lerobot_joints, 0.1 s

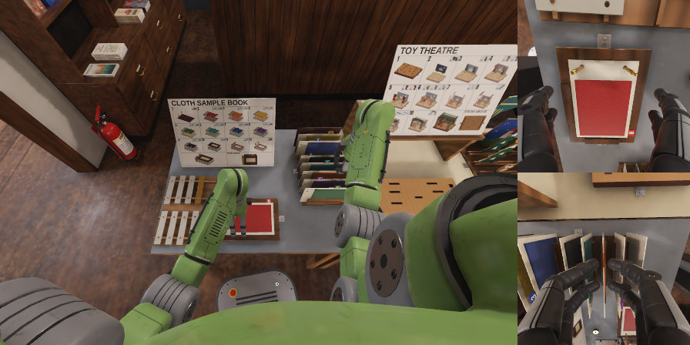R joints 27 -17 75 47 132 132 -66, 454 -387 974, 0 0 -100, -99 16 0, 12, tips 18 -15 147, 18 14 146, -18 14 146, -18 -14 147. L joints -32 -22 48 72 138 121 -19, 379 11 867, 0 0 -100, 99 -17 0, 126, tips 18 80 143, 18 -79 143, -18 -80 143, -18 79 144. Torso joints 817. Base. Head -10 60. Camera 98 -13 1647, 49 -9 -87, -17 -98 0
{"right_j1.pos": 27.0, "right_j2.pos": -16.7, "right_j3.pos": 74.8, "right_j4.pos": 46.7, "right_j5.pos": 131.8, "right_j6.pos": 132.2, "right_j7.pos": -66.2, "right_grip.pos": 10, "right_thumb_x.pos": 18.4, "right_thumb_y.pos": -14.6, "right_thumb_z.pos": 147.0, "right_index_x.pos": 18.4, "right_index_y.pos": 13.7, "right_index_z.pos": 146.1, "right_middle_x.pos": -18.4, "right_middle_y.pos": 13.7, "right_middle_z.pos": 146.1, "right_ring_x.pos": -18.4, "right_ring_y.pos": -14.1, "right_ring_z.pos": 146.6, "left_j1.pos": -32.1, "left_j2.pos": -22.1, "left_j3.pos": 47.8, "left_j4.pos": 72.4, "left_j5.pos": 138.5, "left_j6.pos": 121.0, "left_j7.pos": -19.2, "left_grip.pos": 100, "left_thumb_x.pos": 18.4, "left_thumb_y.pos": 79.6, "left_thumb_z.pos": 143.4, "left_index_x.pos": 18.4, "left_index_y.pos": -79.4, "left_index_z.pos": 143.2, "left_middle_x.pos": -18.4, "left_middle_y.pos": -79.9, "left_middle_z.pos": 143.3, "left_ring_x.pos": -18.4, "left_ring_y.pos": 78.9, "left_ring_z.pos": 143.7, "t1.pos": 816.7, "forward.pos": 0.0, "left.pos": 0.0, "turn_left.pos": 0.0, "pan.pos": -10.0, "tilt.pos": 59.9}

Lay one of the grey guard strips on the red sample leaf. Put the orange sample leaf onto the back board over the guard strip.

{"right_j1.pos": 27.0, "right_j2.pos": -16.6, "right_j3.pos": 74.7, "right_j4.pos": 46.6, "right_j5.pos": 131.8, "right_j6.pos": 132.2, "right_j7.pos": -66.1, "right_grip.pos": 10, "right_thumb_x.pos": 18.4, "right_thumb_y.pos": -14.5, "right_thumb_z.pos": 147.1, "right_index_x.pos": 18.4, "right_index_y.pos": 13.8, "right_index_z.pos": 146.1, "right_middle_x.pos": -18.4, "right_middle_y.pos": 13.8, "right_middle_z.pos": 146.1, "right_ring_x.pos": -18.4, "right_ring_y.pos": -14.2, "right_ring_z.pos": 146.6, "left_j1.pos": -32.0, "left_j2.pos": -21.9, "left_j3.pos": 48.1, "left_j4.pos": 72.1, "left_j5.pos": 138.1, "left_j6.pos": 121.7, "left_j7.pos": -19.7, "left_grip.pos": 100, "left_thumb_x.pos": 18.4, "left_thumb_y.pos": 80.1, "left_thumb_z.pos": 143.1, "left_index_x.pos": 18.4, "left_index_y.pos": -80.3, "left_index_z.pos": 142.5, "left_middle_x.pos": -18.4, "left_middle_y.pos": -80.9, "left_middle_z.pos": 142.6, "left_ring_x.pos": -18.4, "left_ring_y.pos": 80.2, "left_ring_z.pos": 143.0, "t1.pos": 816.6, "forward.pos": 0.0, "left.pos": 0.1, "turn_left.pos": 0.0, "pan.pos": -10.0, "tilt.pos": 59.9}
